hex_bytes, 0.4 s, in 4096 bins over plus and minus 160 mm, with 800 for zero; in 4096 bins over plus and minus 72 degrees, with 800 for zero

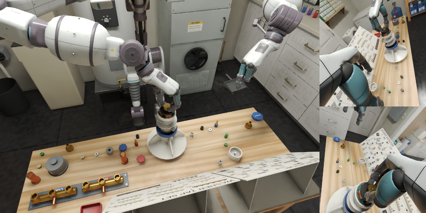R 20 547 543, 1 100 0, 91 0 -41, 18, tips 26 38 153, 32 77 154, 9 76 154. L 360 505 651, 0 100 0, 71 0 71, 56, tips 21 -6 153, 21 -110 155, 9 -54 92. Camera 835, -1 72 70, 100 2 0

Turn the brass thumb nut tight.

800800800800800800F5680F6C18738158E285280084F82480080080080080080087C800800800800800800800800800
